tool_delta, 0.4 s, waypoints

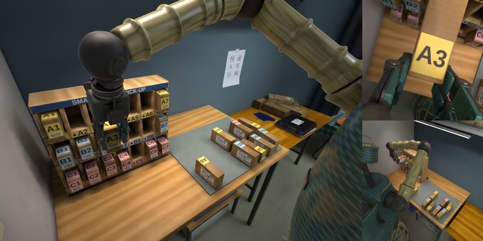R -178 296 396, -16 96 21, 81 0 59, 42. Base. Camera 649, 2 51 86, 100 -4 0

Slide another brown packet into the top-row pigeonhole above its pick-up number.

R592501527499501501496 B500500500
